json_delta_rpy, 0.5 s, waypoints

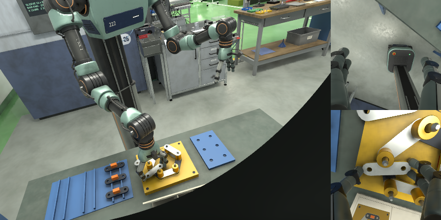R 502 -303 36, 0 0 -100, 11 99 0, 82, tips 0 -51 146, 12 48 147, -12 48 147. L 497 261 209, 0 0 -100, 0 -100 0, 126, tips 0 75 145, 12 -74 147, -12 -74 147. Base. Camera 937 -578 680, -61 55 -58, 73 67 -14

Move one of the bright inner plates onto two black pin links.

{"right": {"position": {"x": 7.9, "y": 3.1, "z": 48.7}, "rotation": {"roll": -0.1, "pitch": -0.1, "yaw": -2.8}, "grip": 0.52, "thumb": {"thumb_x": 0.0, "thumb_y": 12.2, "thumb_z": -0.5}, "index": {"index_x": 0.0, "index_y": -9.3, "index_z": 0.0}, "middle": {"middle_x": 0.0, "middle_y": -8.9, "middle_z": 0.0}}, "left": {"position": {"x": -0.4, "y": -0.2, "z": 0.4}}, "base": {"forward": 0.0, "left": -0.1, "turn_left": 0.0}}
